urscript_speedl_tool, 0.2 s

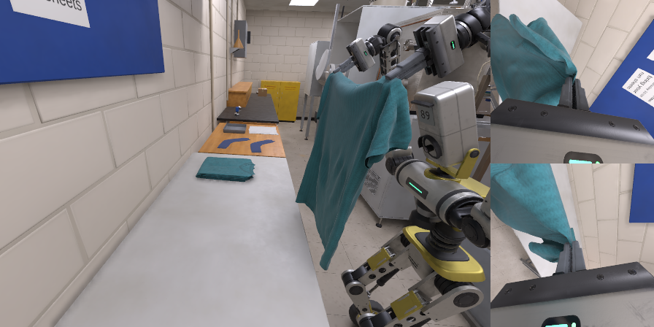R 364 13 946, -76 64 6, -64 -76 4, 3. L 335 13 536, -76 64 5, -64 -75 -13, 4. Base. Camera 1501, 2 41 91, 100 -4 0

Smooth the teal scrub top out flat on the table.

speedl(in_tool([0.000, 0.000, 0.000, 0.00, 0.00, 0.00]), a=5) # right
rq_move(255) # right
speedl(in_tool([0.000, 0.000, 0.000, 0.00, 0.00, 0.00]), a=5) # left
rq_move(253) # left
set_base([0.000, 0.000, 0.00])
